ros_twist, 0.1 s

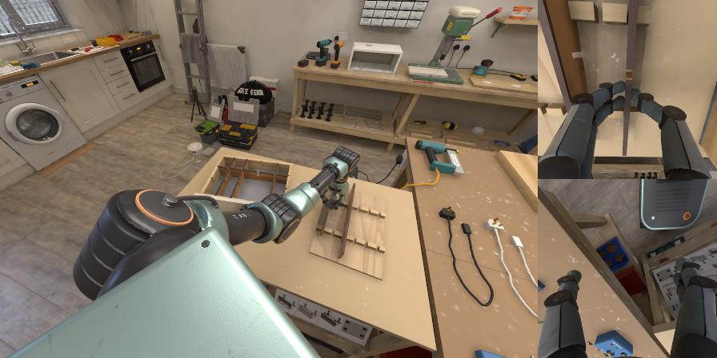R 237 -264 61, 2 -7 -100, -1 100 -7, 126, tips 0 -75 146, 12 74 147, -12 74 147. L 627 282 63, 0 0 -100, -44 90 0, 4, tips 0 12 146, 12 -10 147, -12 -10 147. Base. Head 49 45. Camera 106 61 721, 46 53 -71, 75 -66 0

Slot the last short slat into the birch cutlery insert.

right_twist: {linear: {x: 0.000, y: 0.000, z: 0.000}, angular: {x: 0.00, y: 0.00, z: 0.00}}
right_gripper: {position: 0.126}
right_thumb: {thumb_x: 0.000, thumb_y: 0.000, thumb_z: 0.000}
right_index: {index_x: 0.000, index_y: 0.000, index_z: 0.000}
right_middle: {middle_x: 0.000, middle_y: 0.000, middle_z: 0.000}
left_twist: {linear: {x: 0.000, y: -0.003, z: 0.008}, angular: {x: 0.00, y: 0.00, z: 0.00}}
left_gripper: {position: 0.000}
left_thumb: {thumb_x: 0.000, thumb_y: -0.048, thumb_z: -0.038}
left_index: {index_x: 0.000, index_y: 0.038, index_z: -0.024}
left_middle: {middle_x: 0.000, middle_y: 0.038, middle_z: -0.024}
cmd_vel: {linear: {x: 0.000, y: 0.000}, angular: {z: 0.00}}
head: {pan: 0.00, tilt: 0.00}
